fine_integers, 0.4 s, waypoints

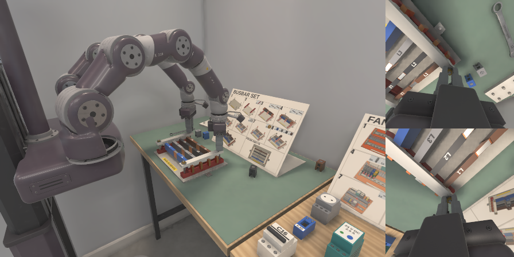R 534 -102 945, 1 1 -100, 58 81 1, 12. L 536 143 946, 0 0 -100, 79 62 1, 12. Base. Camera 33 -725 1361, 48 79 -38, 84 -53 -6
53373,-10154,94531,9608,29850,131,1191,53593,14298,94557,13760,28217,104,1190,0,0,0

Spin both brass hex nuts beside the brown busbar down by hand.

53336,-10145,94528,19866,24318,164,690,53597,14300,94556,23068,21296,223,690,16,10,0
